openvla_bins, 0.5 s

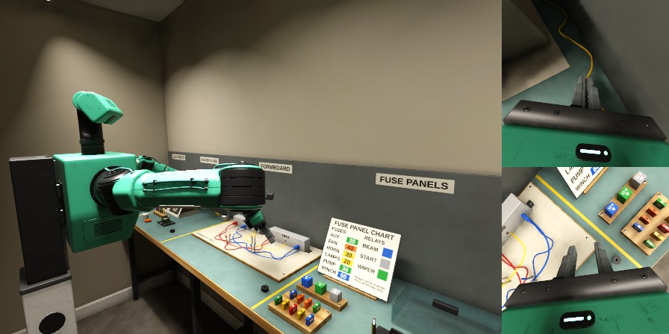R 76 268 969, 56 82 15, 6 14 -99, 31. L -318 256 1806, -2 65 76, 100 -4 7, 2. Base. Camera 563, -3 -99 -13

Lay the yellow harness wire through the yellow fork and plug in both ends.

128 128 128 128 128 128 71 131 67 68 128 125 127 0 128 128 128
